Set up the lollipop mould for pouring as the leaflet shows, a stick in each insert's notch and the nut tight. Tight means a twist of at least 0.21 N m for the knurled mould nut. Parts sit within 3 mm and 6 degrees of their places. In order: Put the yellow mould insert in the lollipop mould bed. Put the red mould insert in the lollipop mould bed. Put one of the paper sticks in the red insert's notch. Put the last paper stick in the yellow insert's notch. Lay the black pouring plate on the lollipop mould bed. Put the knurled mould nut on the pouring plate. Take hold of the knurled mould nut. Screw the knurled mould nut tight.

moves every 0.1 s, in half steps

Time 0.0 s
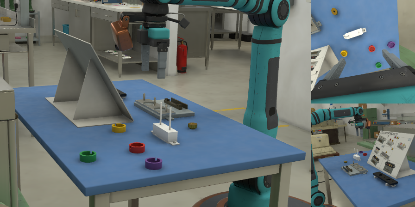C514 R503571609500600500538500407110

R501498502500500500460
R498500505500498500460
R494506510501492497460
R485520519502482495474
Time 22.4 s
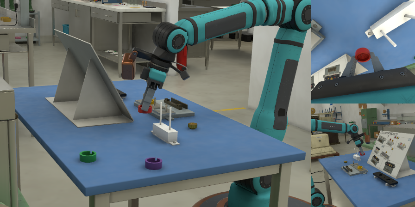C514 R497605647468595499501499400042

R514488605503594501500
R516488604503594501500
R520488604502594499500
R522486603502594499500
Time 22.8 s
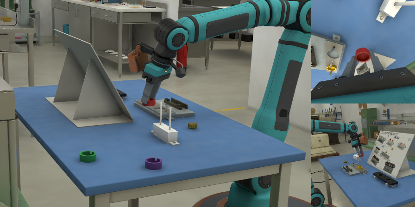C514 R500604664472595515449499414042

R526486601502594499500
R531488598502594499500
R537490596502594499500
R540496590502588499500
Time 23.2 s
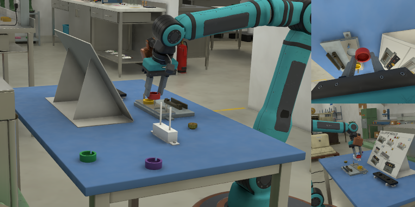C514 R505602680484595527412499452042

R538504581504580498500
R533524562504562498500
R524544544502546499500
R515550526502526499500
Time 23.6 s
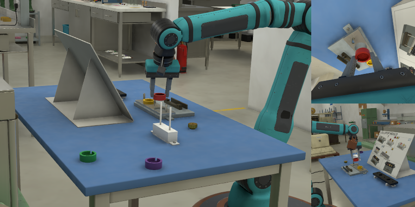C514 R509607690495595531401500486042

R508544512
R504528504
hold
hold
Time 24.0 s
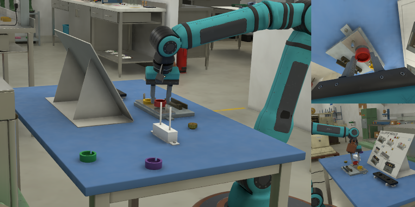C514 R510612691496595532401500489042

hold
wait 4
R503504501
R504512503
R504518503
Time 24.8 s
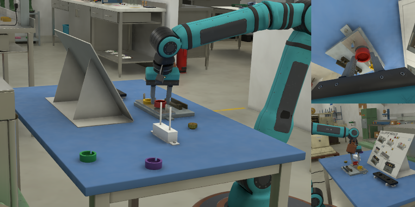C514 R510613691496595532401500489042

R504518503
R503518501
R503514501
R503510501
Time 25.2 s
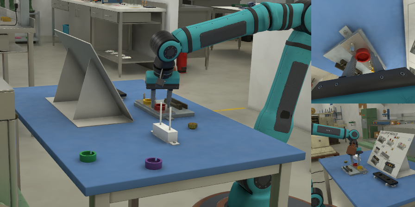C514 R510616692496595532401500489042

hold
hold
R503498501
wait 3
R501498502500500500510
R500498500500500500507
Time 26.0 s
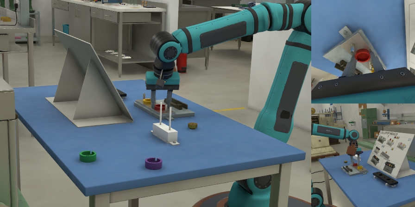C514 R510616692496595532401500489043

hold
hold
R503498501
R503490501
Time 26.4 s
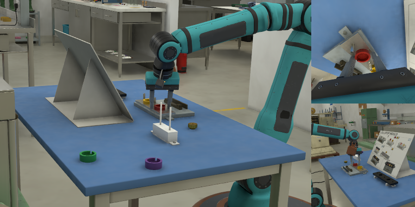C514 R510616692496595532401500489049

R503478501
R504460494496502500500
R503448483488502499500
R503450461474504497500
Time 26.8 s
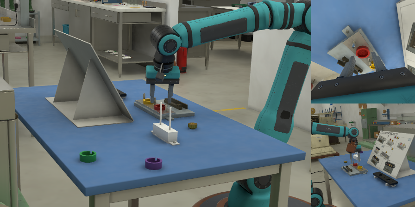C514 R510610690497596528401500489049

R502462436461506497500
R503472407442508495500
R504476382428510495500
R504474364418512496500
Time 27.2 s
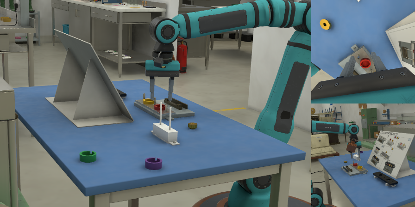C514 R511605674500600496400500494049

R502470356411512497500
R502466356410512498500
R499466360412512499500
R499480373425512502500
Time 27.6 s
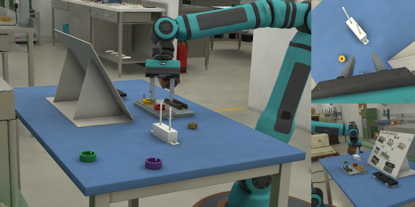C514 R511601650499586450400500501049

R498498389441510503500
R499512418461506502500
R499520445
R501516470
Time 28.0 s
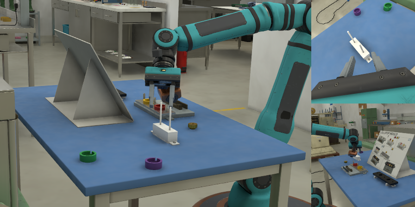C514 R510603637497574432400500504049

hold
R503502496
hold
hold
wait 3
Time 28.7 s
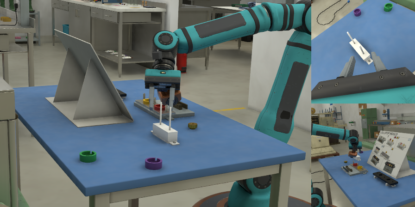C514 R510603636497573432400500504049

R501506493500500500475
R502516486
R501526475
R501530470
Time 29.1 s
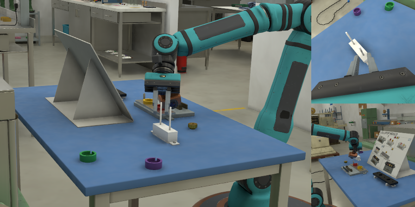C514 R510606633497573432400500504024

R501530470
R502526477
R502516486
hold
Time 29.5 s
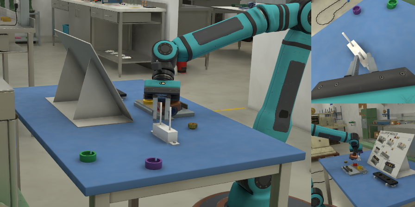C514 R510611629497573432400500504024

hold
hold
R503498501500500500476
hold
hold
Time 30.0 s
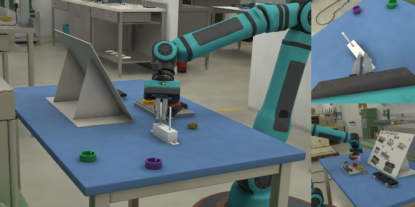C514 R510611629497573432400500504004

hold
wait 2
R500486500
R500468500
R501440502
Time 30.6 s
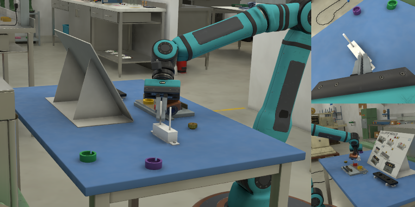C514 R510609629497573432400500504004

R504420503
R505422511504494500500
R508438521511484499500
R512468537522468500500
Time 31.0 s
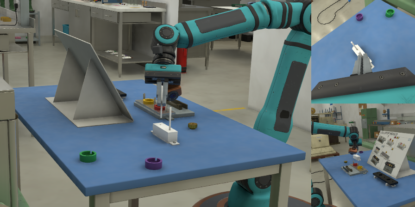C514 R511597631499575434400500501004

R518492554533454504500
R522510572544442507500
R524516584551432513500
R523518591554428518500
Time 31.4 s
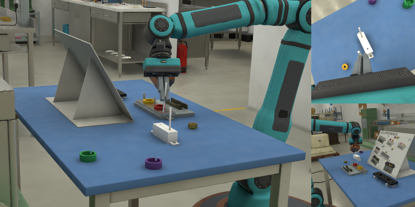C514 R513597641513588453404499472004

R520518595554426522500
R518516594550424529500
R513514594546424535500
R511514593543424541500
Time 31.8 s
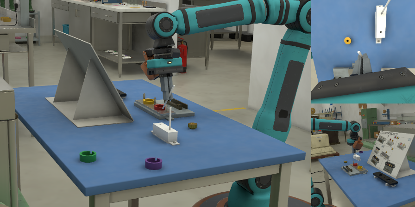C514 R516601656511598486425499434004

R510514591538424546500
R508514588533424548500
R506510584529424553500
R505510582521426556500
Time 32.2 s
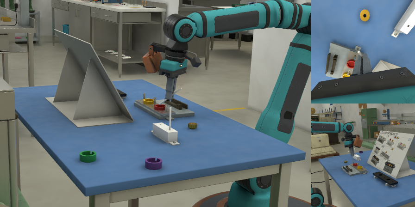C514 R517603671486599505460499408004

R505508578515426557500
R505508569509432554500
R505506560504438549500
R505506551500446545500
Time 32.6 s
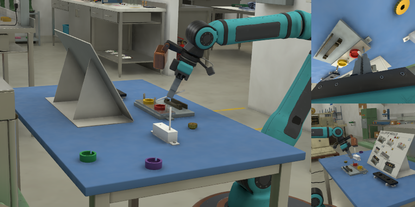C514 R518604683456590499500499400004

R505504542498454537500
R505504533497462530500
R504504530495468527500
R503504528495470525500
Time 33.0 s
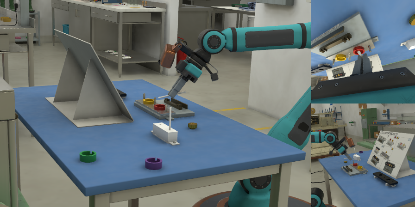C514 R519605689442580484525499403004

R503510528494470523500
R504522525493472521500
R503528523495474521500
R502534517496482515500
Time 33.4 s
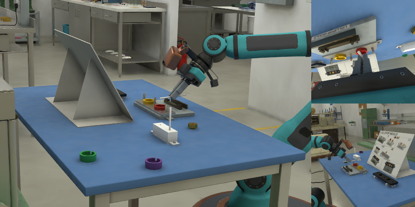C514 R520608693436571471540499409004

R499532512498490510500
R499524507
hold
hold
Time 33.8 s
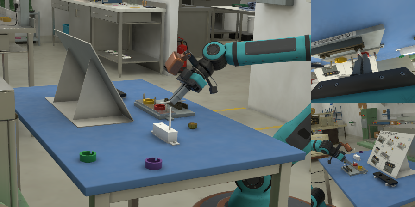C514 R520612694434568468544500410004

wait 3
R498500501
R496502502
hold
hold
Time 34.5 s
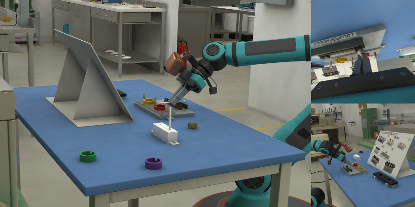C514 R519613694434568468544500410004

hold
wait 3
R496504502497498499500
R495508503
R495514503
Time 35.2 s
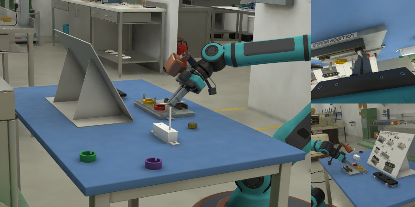C514 R519614694435568467545499411004

R496514502500498500500
R499514503
R499512503
hold
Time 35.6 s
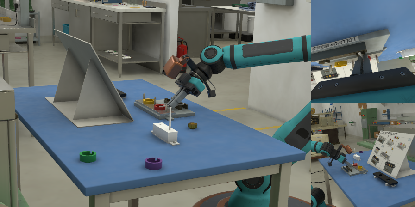C514 R519616695435568466546499411004

R500504500
hold
hold
hold
R498500501500500500520
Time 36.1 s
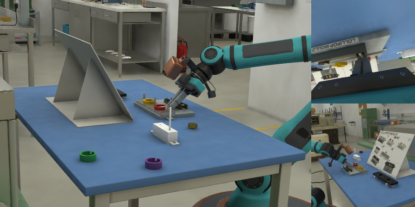C514 R519617695435568466546500411004

hold
hold
hold
R501498502
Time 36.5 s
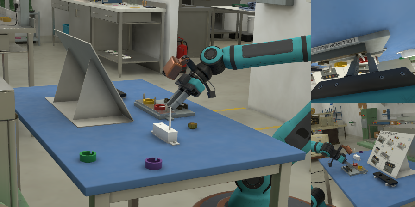C514 R518617694435568466546500411024

R504488503
R506476504
R512462496502502495500
R513454487505504488500
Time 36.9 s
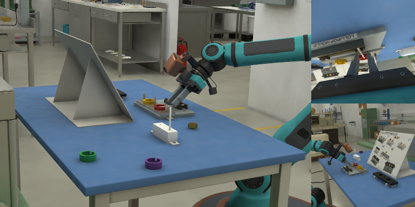C514 R520613694436569467545499411024

R513462473507506483500
R509478464508506480500
R506488459510508479500
R505492457510508479500
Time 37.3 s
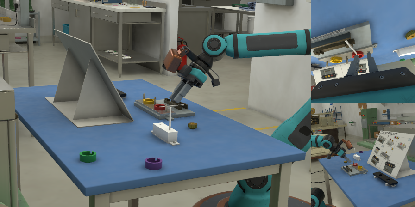C514 R522609688443578473541499409024

R505492453511508477500
R504494449510508475500
R502494445511508472500
R504496445511510472500
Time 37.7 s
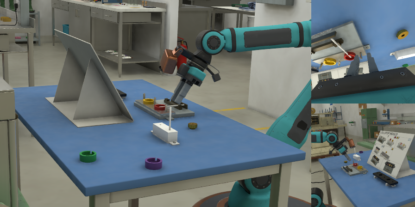C514 R523608680454587481537500407024

R503494438511510468500
R498492425512514461500
R494490411514516453500
R489488401516516447500
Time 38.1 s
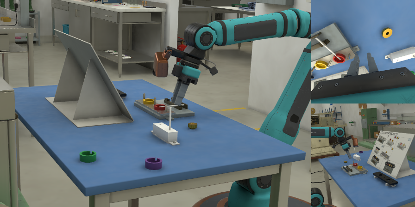C514 R522607667473596491529500404024

R482486393515518441500
R475484387514520437500
R469482384513520436500
R464480382512520434500
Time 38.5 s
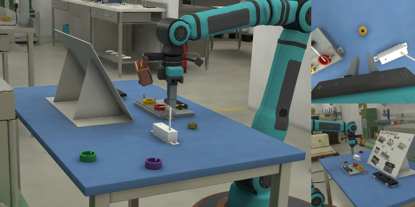C514 R518604649507600501518500402024

R459476382510520430500
R455474379506522428500
R455476384504522431500
R461478390502520436500
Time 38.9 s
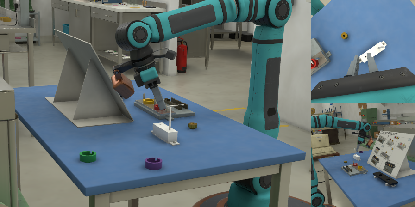C514 R511600629544590503505500400024

R475490410500516446500
R490504431499512458500
R507516456497508472500
R516520479
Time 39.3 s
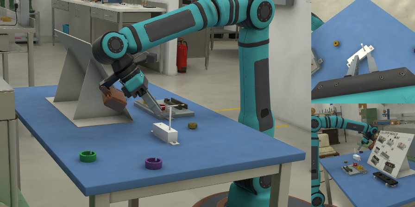C514 R509601618562578500499501400024

R516516492
R511510499498502496500
hold
hold
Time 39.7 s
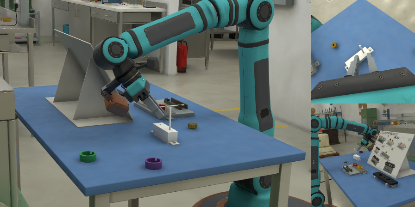C514 R511603617565576499498500400024

hold
hold
hold
hold
R503496501
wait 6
R510506502501500502500
R519516502
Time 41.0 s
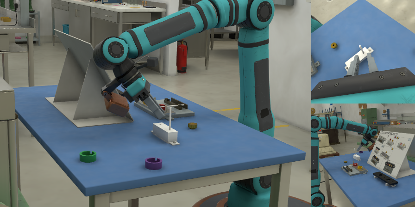C514 R511604617565576498498500400024

R528528502501502502500
R532534502
R532532502
R528528502
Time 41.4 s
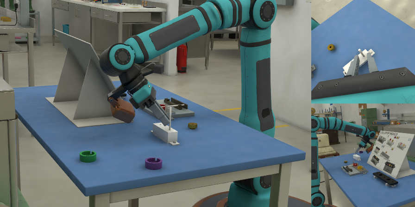C514 R515608617564577498497500400024

hold
R507508501
hold
hold
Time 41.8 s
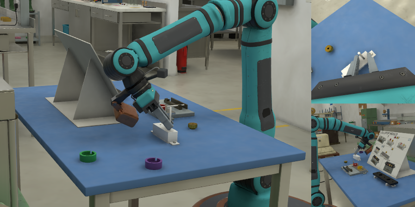C514 R518611617564577498497500400024

hold
R503498501500500500476
hold
hold
hold
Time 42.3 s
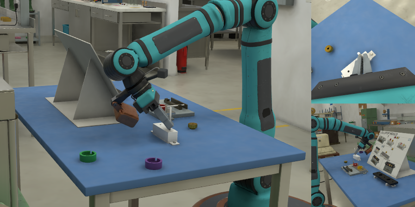C514 R518611617564577498497500400004

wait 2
R501484502
R501466502
R502438504
R501418506499498503500
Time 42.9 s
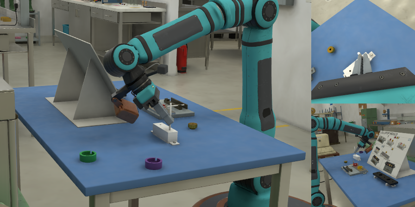C514 R518607617564577498497500400004

R501422520500496509500
R498440537499494516500
R497470566501492529500
R494494595500488540500
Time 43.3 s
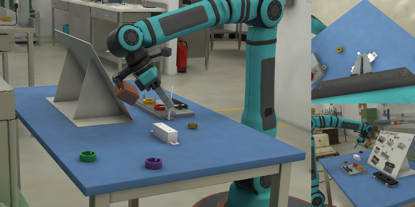C514 R518597622558582500500500400004

R491512625498484555500
R487520645496480564500
R483522658495478572500
R483520663493476575500
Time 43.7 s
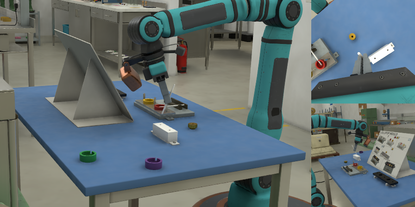C514 R515599644528596502510499400004

R483518663491476576500
R483516658490476574500
R486514643489478568500
R489512626489482559500
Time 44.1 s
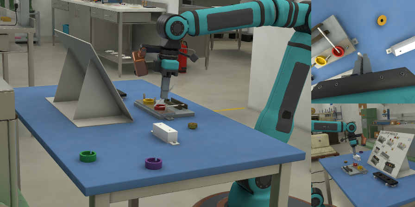C514 R512602670488599496523498403004

R490508610488484553500
R492506596489486546500
R494504586491488540500
R494504579491490536500
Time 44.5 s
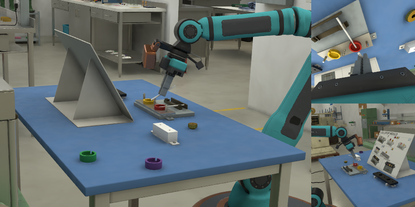C514 R511604687463592486532499405004

R493506575490490534500
R494506572489490532500
R494504568489492532500
R495506565490492529500
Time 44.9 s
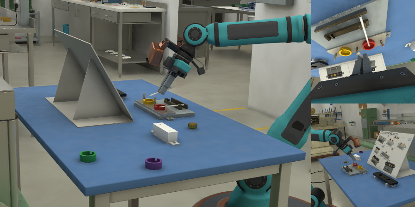C514 R510605698448582477538499408004

R495504565490492529500
R495510565489492528500
R495520565489492528500
R495532563488492526500
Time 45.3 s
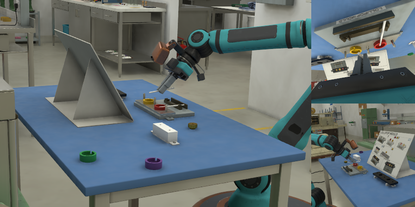C514 R509606709436571469543500410004

R496536547
R497536526496498511500
R499526512
hold
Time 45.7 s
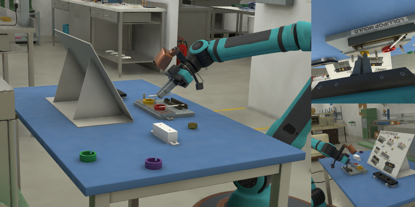C514 R508612714431564466545500411004

hold
hold
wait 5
R500504500498500501500
R500510500497498499500
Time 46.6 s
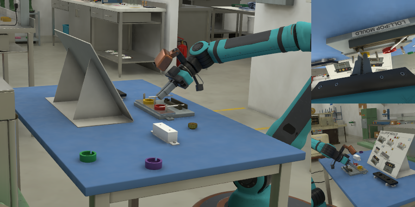C514 R508613715431564466545501411004

R500514500
R501516502
R501514502
R501512502
